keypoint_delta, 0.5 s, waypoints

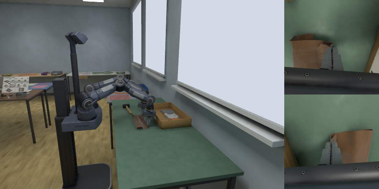R 54 645 1451, -11 99 -2, -97 -12 -20, 2. L 3 645 1699, -11 99 -2, 97 11 20, 2. Base. Camera 688, 0 25 97, 100 0 0

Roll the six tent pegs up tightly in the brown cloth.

R507517501488499498497499499 L507517502487499497496499499 B500500500
